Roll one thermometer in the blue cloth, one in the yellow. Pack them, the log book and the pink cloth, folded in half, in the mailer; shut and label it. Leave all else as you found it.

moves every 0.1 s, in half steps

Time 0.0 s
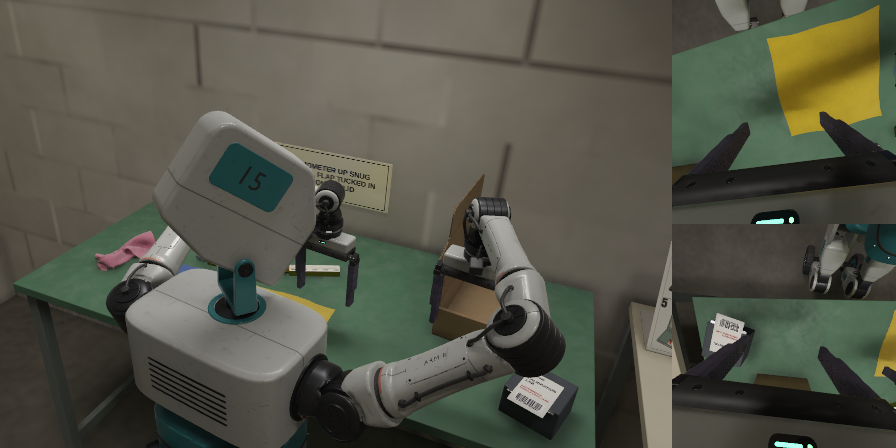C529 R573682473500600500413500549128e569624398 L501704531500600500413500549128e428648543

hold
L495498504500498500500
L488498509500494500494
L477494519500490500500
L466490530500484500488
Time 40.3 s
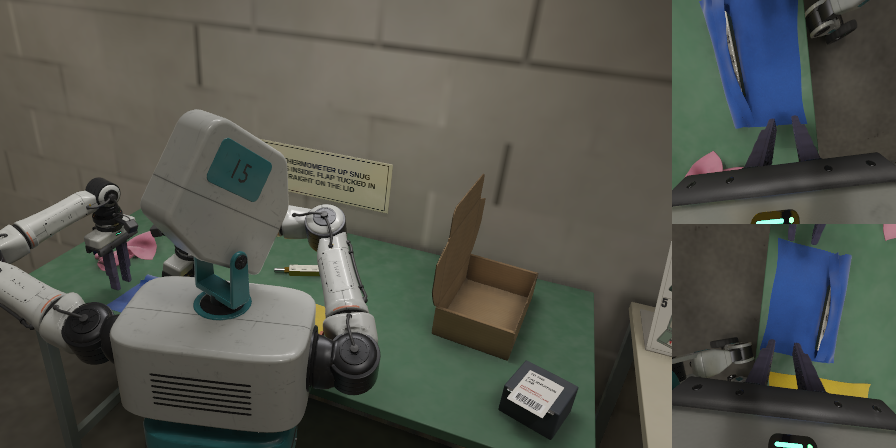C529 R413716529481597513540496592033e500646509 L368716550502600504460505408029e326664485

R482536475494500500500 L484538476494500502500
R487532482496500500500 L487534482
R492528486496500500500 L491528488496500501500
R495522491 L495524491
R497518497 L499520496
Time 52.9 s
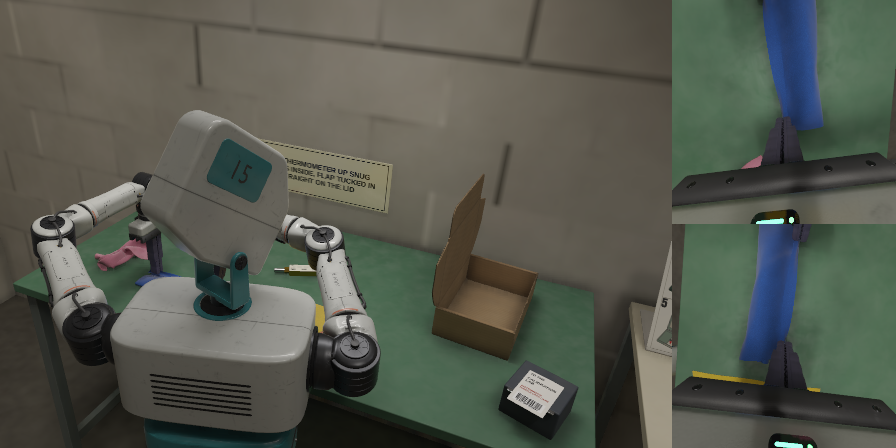C529 R426726563481598508540500592002e500660513 L381726582500600500460500408002e351662514

L500506500
hold
R500500500
hold
R500500500500500500510 L498500501500500500510
R500500500500500500504 L498500501500500500504
R501500502500500500508 L501500502500500500508
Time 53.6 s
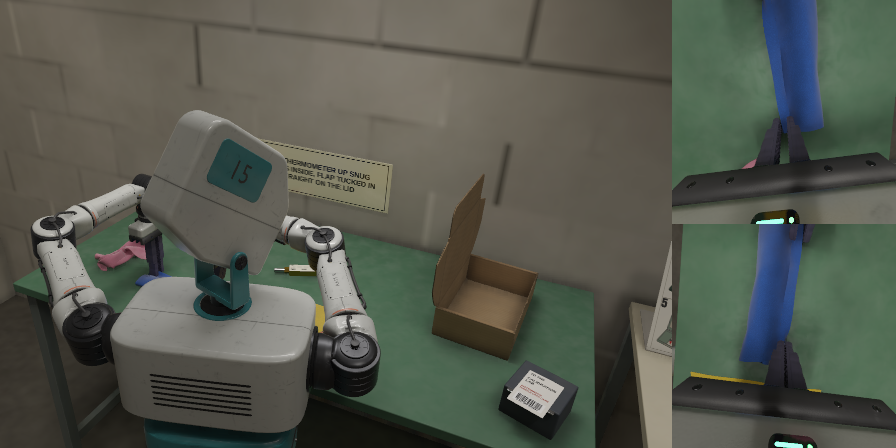C529 R426727563481598508540500592002e500661513 L381727582500600500460500408012e351662514

R501500504 L501500504
R502498506500500500516 L504498505500500500506
R502498506 L505498507
R503498507500500500518 L503496507500500500513
R503496507 L503496507
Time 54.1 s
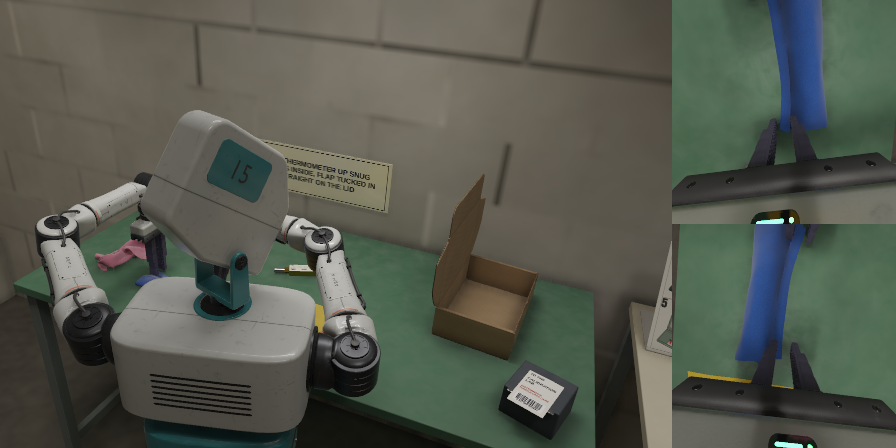C529 R427726565481598508540500592023e500661513 L382727584500600500460500408024e352662515

R502496506 L502496506
R502494506 L503496503
R501492504500500500503 L501492504500500500503
R501486504 L502486506
R502480506 L502480506
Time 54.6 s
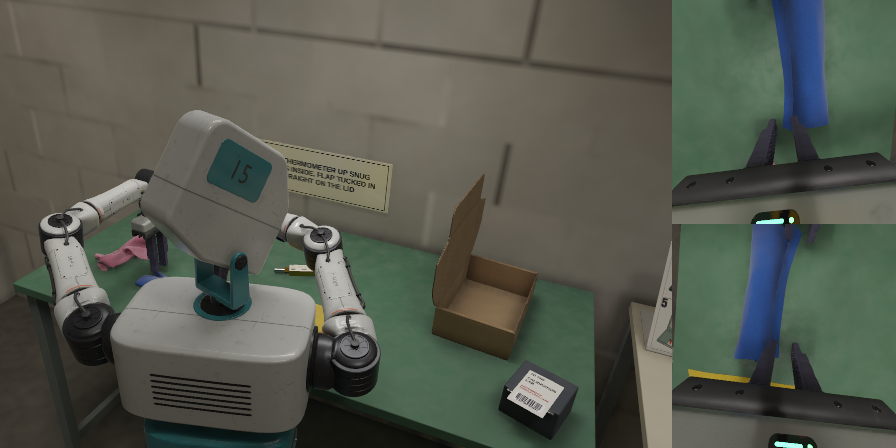C529 R428724566481598508540500592026e499660513 L382725585500600500460500408027e354661516

R504472505 L504472505
R504466505 L505464507500500500506
R507460506 L507460506
R510458505499500498504 L510460505500500500508
R514456503 L514458503
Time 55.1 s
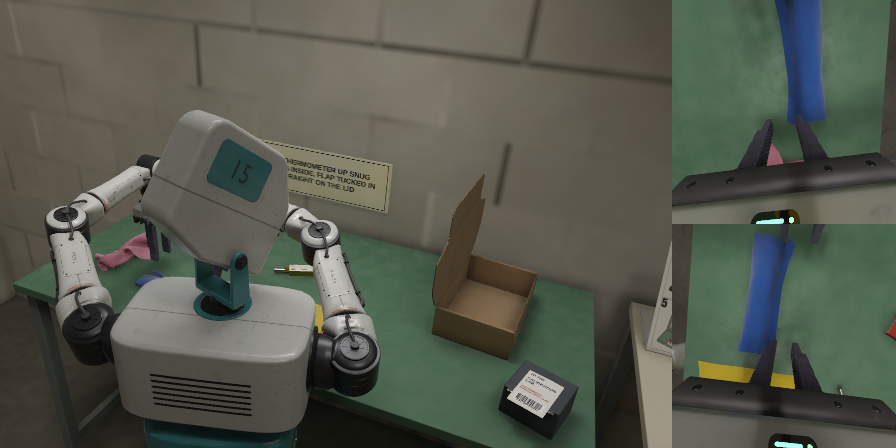C529 R430713568481598508540500592026e498656512 L384714587500600500460500408041e358657517

R516458503500500500505 L518458502500500500507
R518462502 L520462501
R517468500 L515468501
R513478500 L511478500
R507486502 L507484502
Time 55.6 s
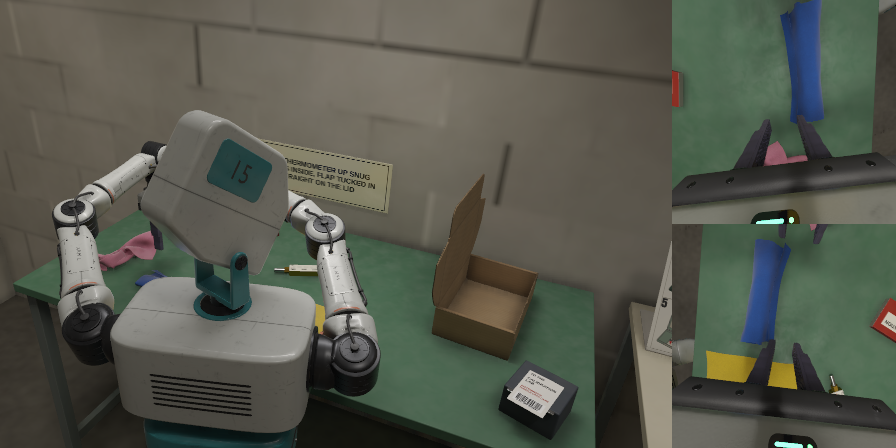C529 R434705568481598508540500592031e500652511 L388706587500600500460500408048e362653518

R503494501 L504492500
L502498499500500500503
hold
hold
hold
hold
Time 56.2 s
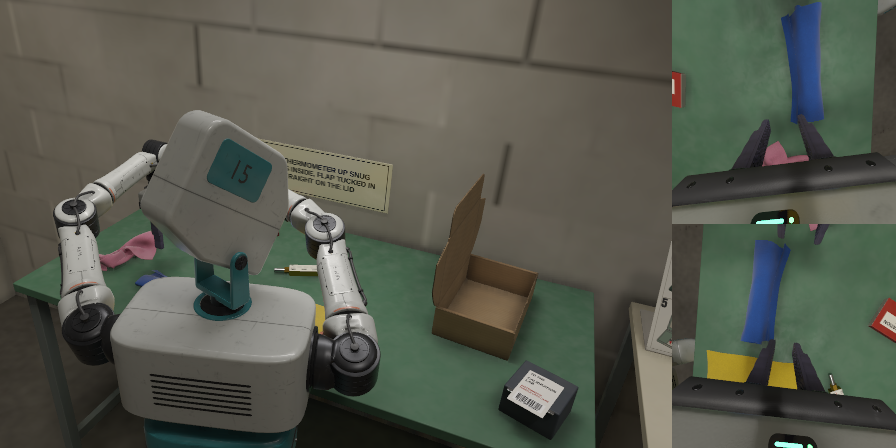C529 R434704568481598508540500592031e500651511 L389705587500600500460500408051e363653518

hold
hold
B500500495
B500500482
B500500465
R504500500 L504500500 B500500450
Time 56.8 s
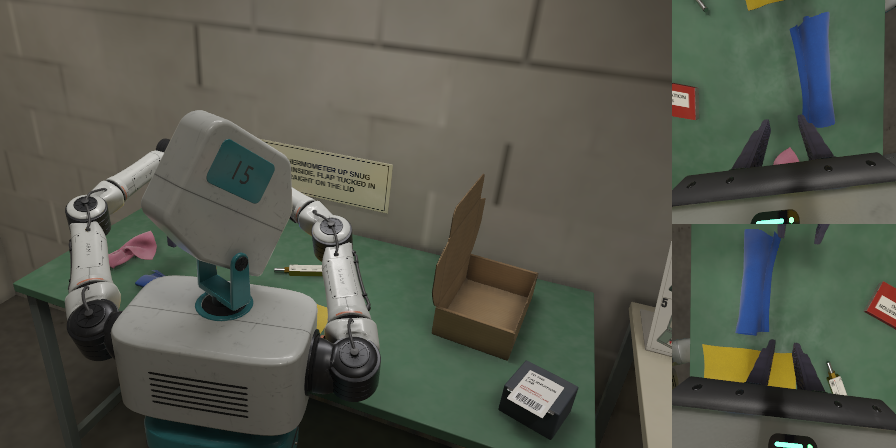C529 R444704569482598509546500589031e504651508 L400705592500600500454500411051e367653523

L504500500500502500500 B500500441
L503500501 B500500440
B500500446
B500500459
B500500476
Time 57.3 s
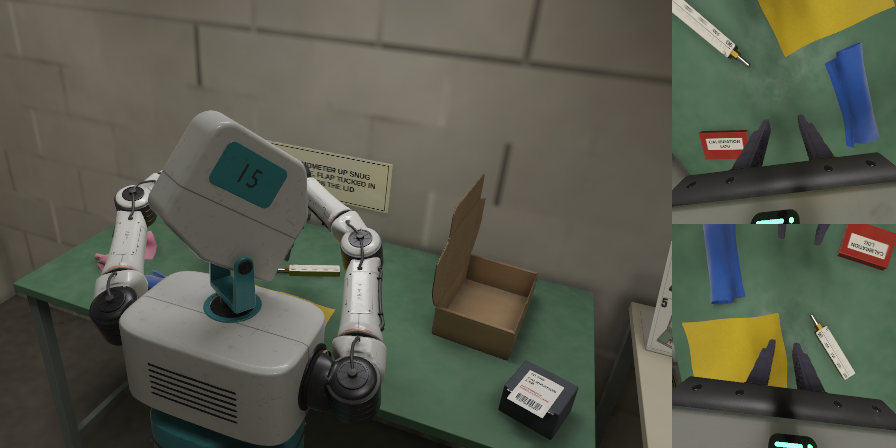C529 R470704568483598513562500579031e519651496 L431705599500600500437500422051e388653539

L496500500
R496500501 L494500500
hold
hold
R502500499
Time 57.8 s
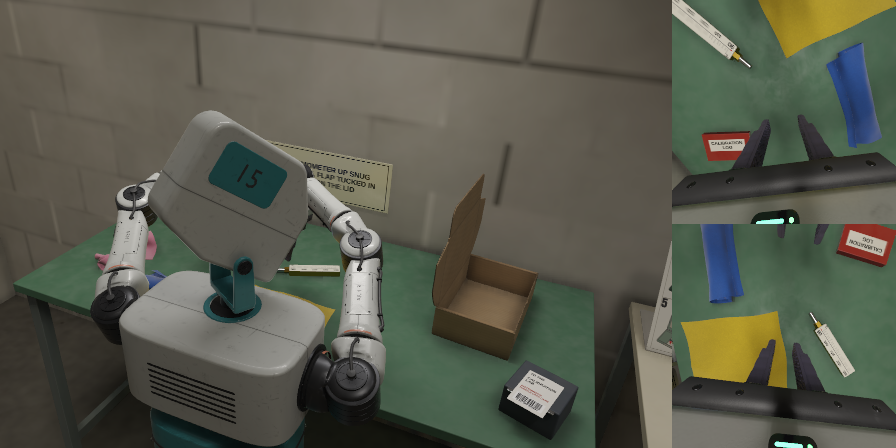C529 R471704568484598513563500578031e519651496 L432705599500600500437500423051e389653540

hold
hold
R505500496 L507500497499496498500
R513500489500498500500 L516502496499494498500
R523500483500494500500 L528504494499488496500
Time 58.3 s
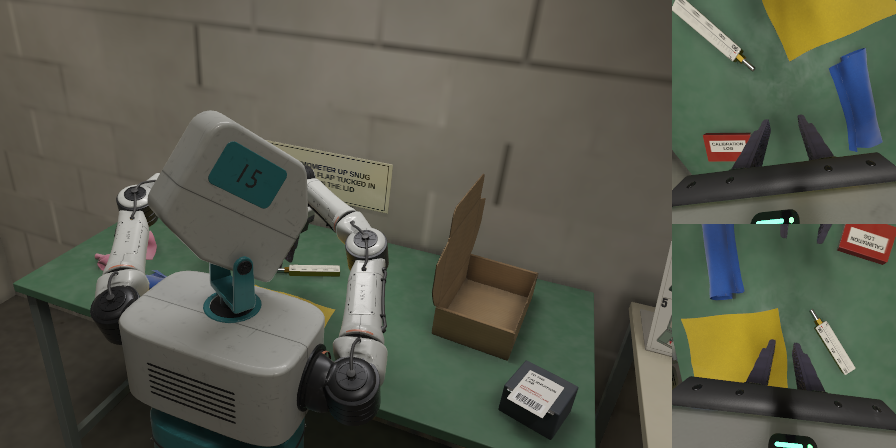C529 R473704566484598513562500578031e522651495 L435705598501600500439500421051e390653540

R532500477500492500500 L539506490498482494503
R541502467500492500500 L552508485496478491500
R549502460500490500497 L564508482496474489504
R555500458498490501500 L570508482496470489500
R556500455498488501500 L571510484498468488505
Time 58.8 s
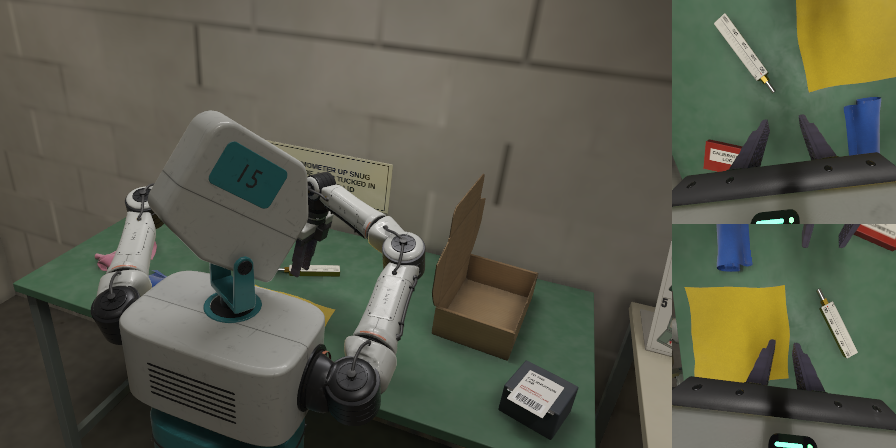C529 R486705557483598512555499584031e540650490 L451707594511599498460502408056e394654541

R556502455498488501500 L571510484498468488500
R556502455498488501500 L572508481496468489500
R556502455497488499500 L572508481495468487500
R556502455497488499500 L571510484497470486503
R553502459498490501500 L568510487498472488500
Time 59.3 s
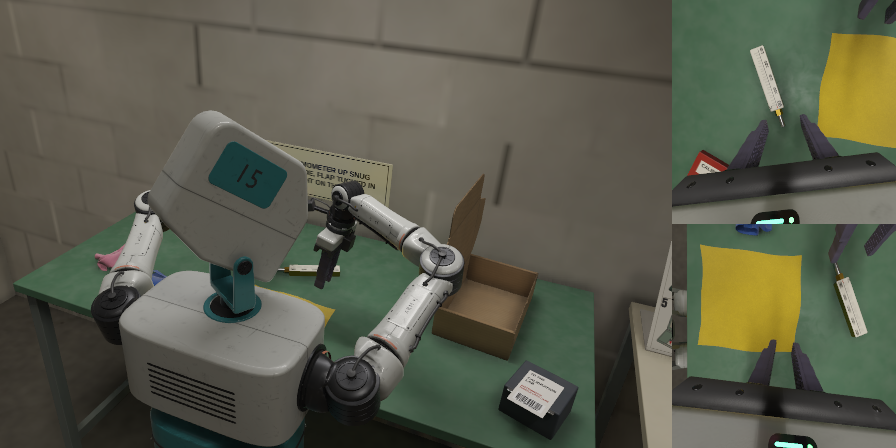C529 R501705545481598510545500589028e558651481 L470710590522598500490502401059e399656542

R548502463498492501497 L567512492496474491500
R539500468500492500500 L561514498497480493500
R529500476499494498496 L556516507500486494500
R522500485 L548518514500490496500
R514500491498498501500 L541520519
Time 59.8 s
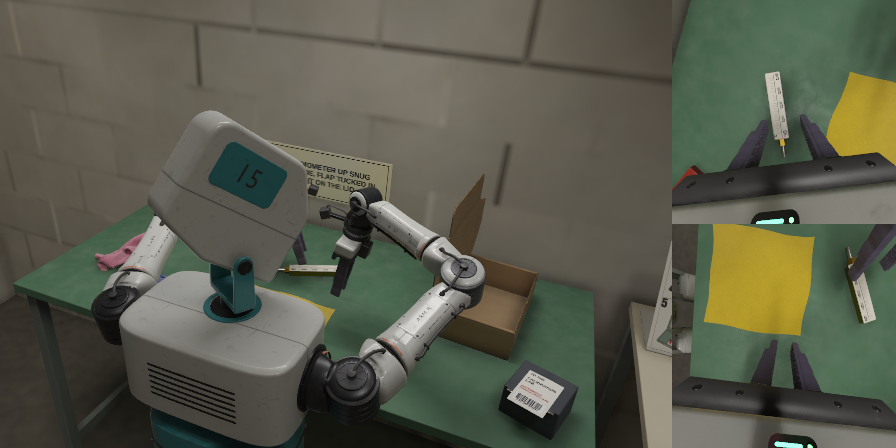C529 R510705538481598509540500591024e567652474 L486714591527596501505500400059e409659542

R509500495 L535518519
R505500496 L527514515
R503500497 L517510511
L512506508
R502500499
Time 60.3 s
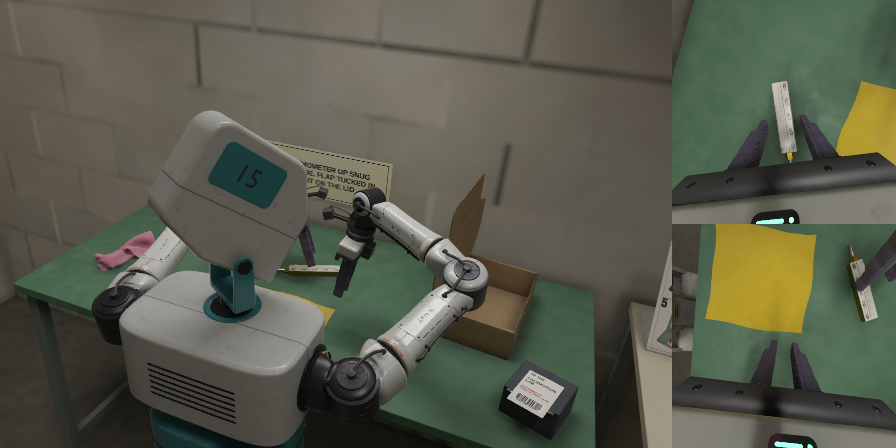C529 R511705537481598508540500592024e568653473 L491717594527596501505500400059e420661541

hold
hold
hold
L500504500
L500508500
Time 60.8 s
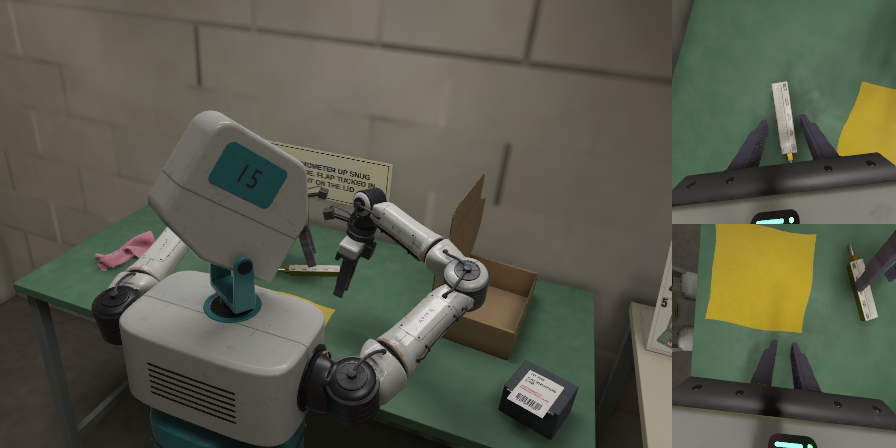C529 R511705537481598508540500592024e568653473 L491718594527596502505500400059e420661541

L500516500
L501522502
L498528501
L498530501
L500526500
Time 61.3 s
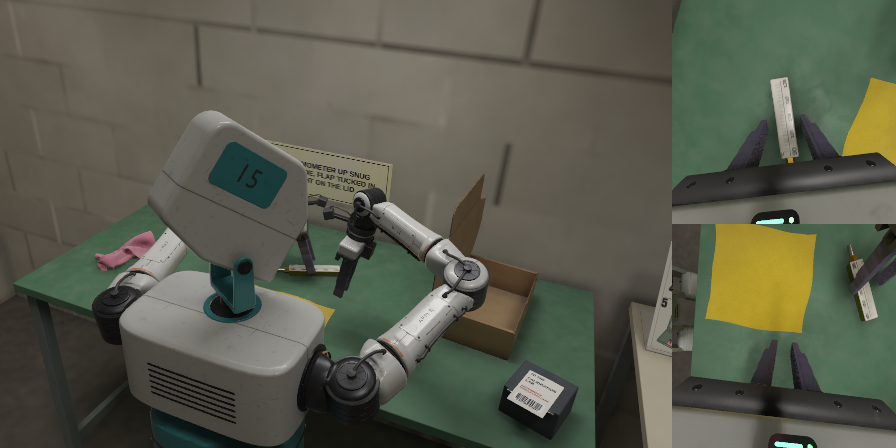C529 R511705537481598508540500592024e568653473 L491724594527596502505500400059e419664541

L502522499
L500518500
L500512500
hold
hold
hold
